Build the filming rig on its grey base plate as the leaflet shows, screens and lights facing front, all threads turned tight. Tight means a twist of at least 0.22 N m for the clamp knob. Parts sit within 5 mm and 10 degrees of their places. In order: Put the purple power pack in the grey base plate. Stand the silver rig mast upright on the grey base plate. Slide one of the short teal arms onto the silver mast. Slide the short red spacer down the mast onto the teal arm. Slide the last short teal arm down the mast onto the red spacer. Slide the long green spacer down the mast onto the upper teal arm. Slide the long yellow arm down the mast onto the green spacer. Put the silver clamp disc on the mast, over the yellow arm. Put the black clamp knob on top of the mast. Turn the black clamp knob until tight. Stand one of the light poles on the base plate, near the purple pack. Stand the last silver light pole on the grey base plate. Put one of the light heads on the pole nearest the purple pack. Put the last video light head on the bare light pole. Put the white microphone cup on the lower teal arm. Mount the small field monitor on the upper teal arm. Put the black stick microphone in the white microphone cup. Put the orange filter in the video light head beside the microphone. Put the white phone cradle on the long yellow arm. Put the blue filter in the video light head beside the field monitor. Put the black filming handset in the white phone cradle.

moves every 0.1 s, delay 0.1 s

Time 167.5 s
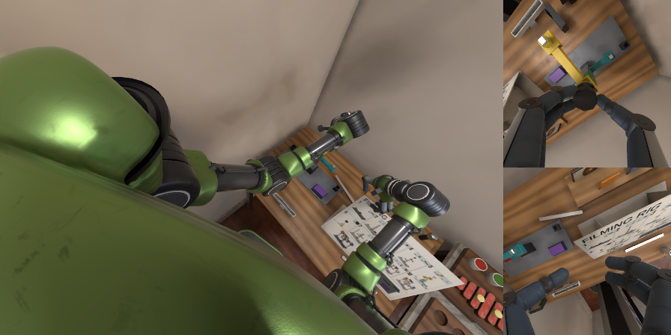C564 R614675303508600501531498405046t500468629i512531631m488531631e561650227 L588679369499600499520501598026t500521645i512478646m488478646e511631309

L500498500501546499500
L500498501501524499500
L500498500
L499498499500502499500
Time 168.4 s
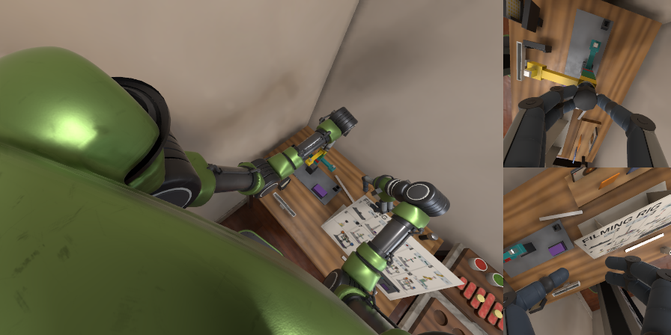C564 R614675303508600501531498405046t500468629i512531631m488531631e561650226 L588679369500600500565500576026t500521645i512478646m488478646e505635308

L499498499500498500500t500501500i500499500m500499500
L499498500500494500500t500502500i500497500m500497500
L498499500500475500500t500503500i500496500m500496500
L498499500500454500500t500505500i500495500m500495500
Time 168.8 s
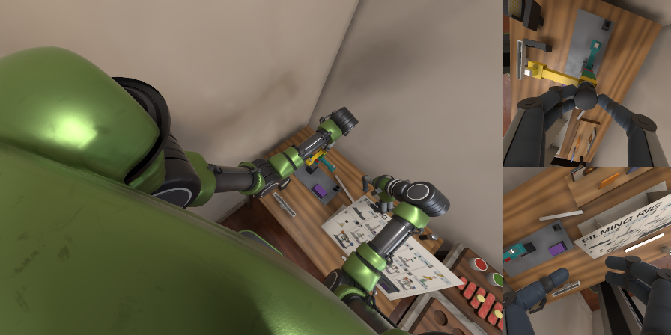C564 R614675303508600501531498405046t500468629i512531631m488531631e561650227 L588679370500600500563500578030t500523646i512476646m488476646e505635308

L498500499500439500500t500505500i500497500
L498499500501433500500m500499500
L498499500501431500500
L498498500501431500500
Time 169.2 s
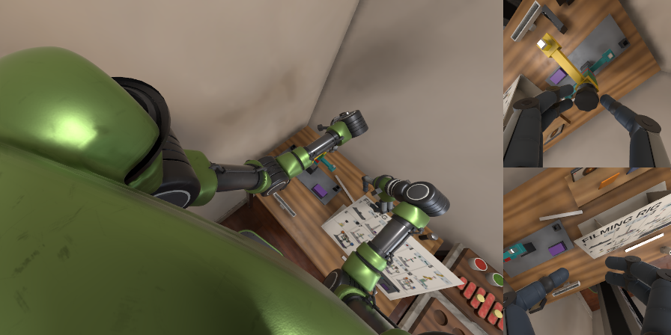C564 R614675303508600501531498405046t500468629i512531631m488531631e561650227 L588679370500600499506501600039t500528646i512472646m488472646e512631309

L498498500501431500500
L497498499501435500500
L497498499501454501500
L497498500500476501500
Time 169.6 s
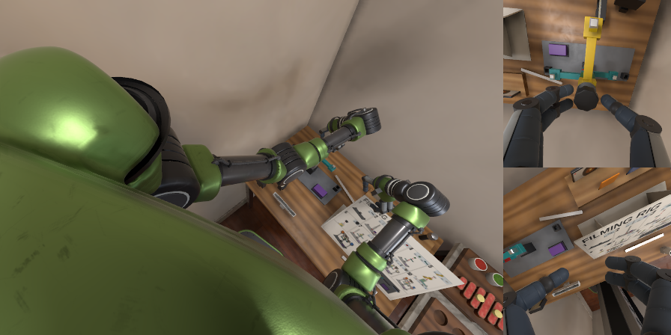C564 R614675303508600501531498405046t500468629i512531631m488531631e561650227 L587679370501600500431501573040t500529646i512472646m488472646e523618314

hold
hold
hold
L498499499
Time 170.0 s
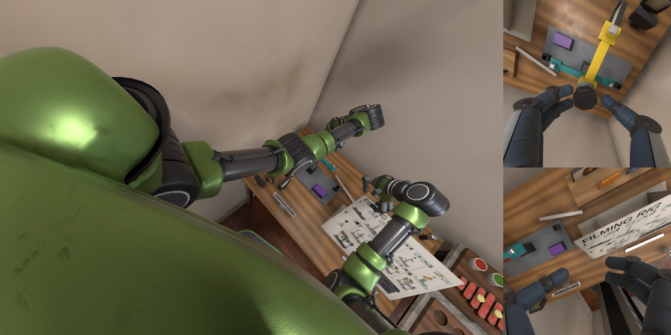C564 R614675303508600501531498405046t500468629i512531631m488531631e561650226 L587679370500600500417500556040t500529646i512472646m488472646e527612317

Lt500495500i500505500m500504500
L498499499500501500500
L498499499500502500500t500495500m500504500
L498499499500503500500t500499500i500501500m500500501
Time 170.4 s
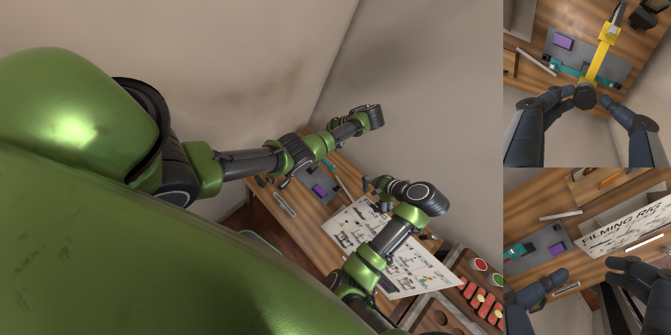C564 R614675303508600501531498405046t500468629i512531631m488531631e561650226 L587679370500600500418500557033t500525646i512476647m488475646e527613317

L499499499500515499500t500494498i500504499m500504499
L499499500500536499500t500487495i500510497m500510497
L499499500500554500500t500481492i500515495m500515495
L499499500501565500500t500483494m500513496
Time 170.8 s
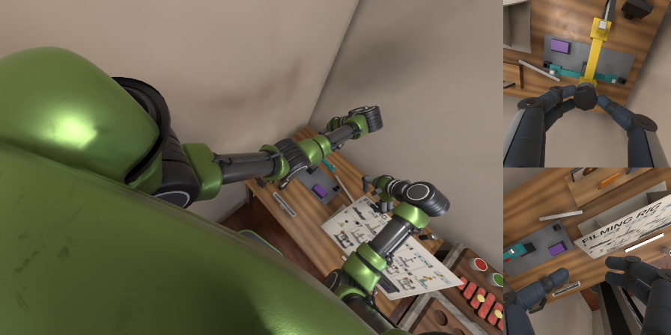C564 R614675303508600501531498405046t500468629i512531631m488531631e561650226 L587679370500600499435501576027t500522644i512477646m488477646e524617315

L499499500501568500500t500483494i500515496m500514496
L499498499501569500500
L499498500501569500500
L499499500501569499500
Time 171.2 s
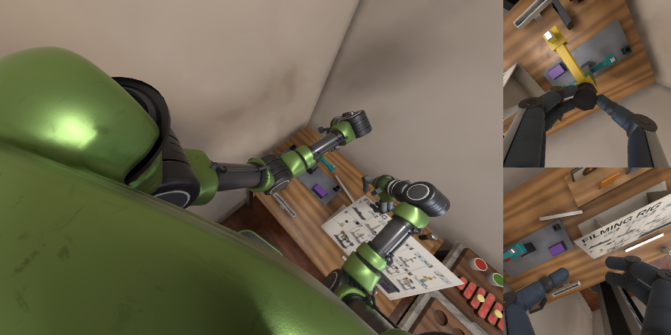C564 R614675303508600501531498405046t500468629i512531631m488531631e561650227 L588679369500600499510501600026t500521644i512478646m488478646e513630309

L500498500501557499500
L500498500501535498500t500485495i500513496m500512496
L499498500501515499500t500486495i500512496
Lm500511497
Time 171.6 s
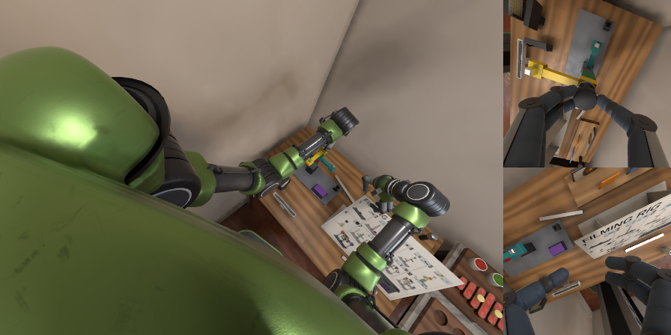C564 R614675303508600501531498405046t500468629i512531631m488531631e561650226 L588679369500600500564500577026t500521644i512478646m488478646e506635308

Lt500487496
Li500511497
hold
Lt500487496m500510497
Lt500493498i500505499m500505499
L499499499500499500500t500500499i500501500m500501500
L499499499500486500500t500502500i500499500m500499500
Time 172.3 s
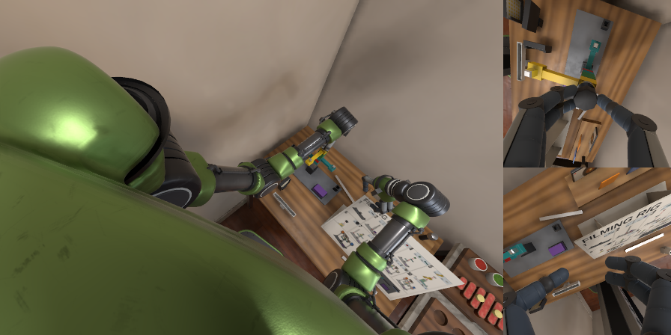C564 R614675303508600501531498405046t500468629i512531631m488531631e561650226 L588679370500600500565500576027t500522645i512478646m488478646e505635308

L498499499500464500500t500503500i500497500m500497500
L498499500500445500500t500503500i500496500m500496500
L498499500500434500500
L498499500501431500500t500502500
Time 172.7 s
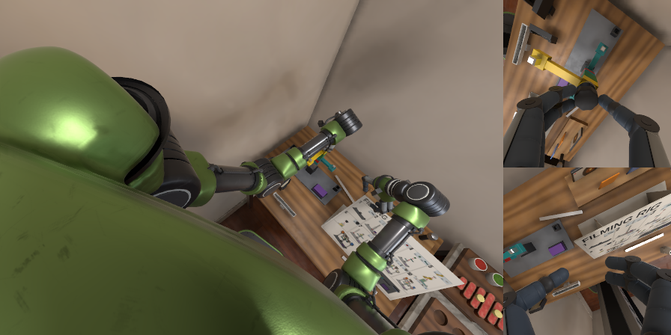C564 R614675303508600501531498405046t500468629i512531631m488531631e561650227 L588679369500600499537501593033t500525645i512476647m488475646e508633308

L499499500501430500500i500498500
L498498500501430500500t500502500m500499500
L498498500501430500500
L497498499501443501500t500502501i500499500
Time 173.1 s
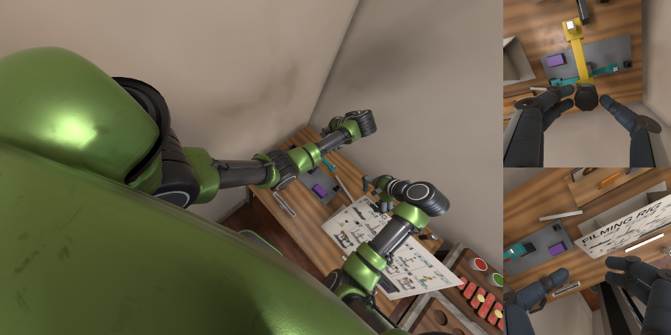C564 R614675303508600501531498405046t500468629i512531631m488531631e561650227 L587679370501600499456501590037t500527645i512473647m488473646e519623312

L497498500501465501500
L497498500
hold
hold
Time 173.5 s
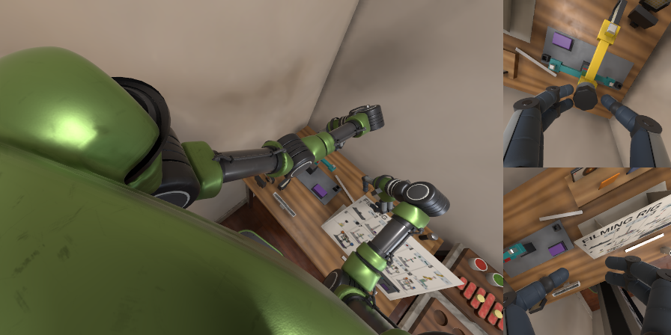C564 R614675303508600501531498405046t500468629i512531631m488531631e561650226 L587679370500600501418500557040t500529646i512472647m488473646e526613316

L498499499
Lt500495500i500504500m500504500
Li500505500m500505500
L498499499499502500500t500494500i500505500
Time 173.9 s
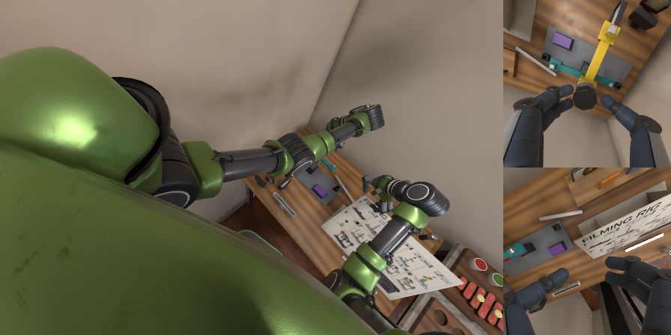C564 R614675303508600501531498405046t500468629i512531631m488531631e561650227 L587679370500600501417500556040t500529646i512472647m488473646e527613317

L498499499t500497499i500502500m500502500
L498499499500506500500t500490497i500507498m500507498
L499499500500525499500t500489496i500509497m500509497
L499499500500546499500
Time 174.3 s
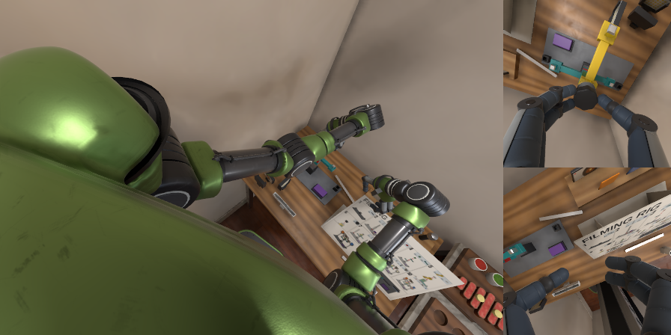C564 R614675303508600501531498405046t500468629i512531631m488531631e561650227 L587679370500600500419500559029t500523645i512477647m488477646e526613316

L499499500500561500500t500490497i500509498m500509498
L499499499501567500500t500489497i500510498m500510498
L499499499501569500500t500488496i500511497m500511497
L499499500501569499500t500486496i500512497
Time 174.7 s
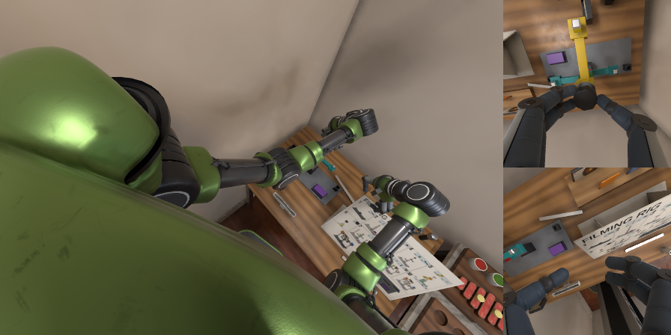C564 R614675303508600501531498405046t500468629i512531631m488531631e561650226 L588679370500600499469501595027t500522645i512478646m488478646e517625311

L499499500501569499500t500487496i500511497
L499499500501565499500t500488496i500510497m500509497
L500499500501546499500t500490496i500509497
L499499500501525499500t500491497i500508497m500508497
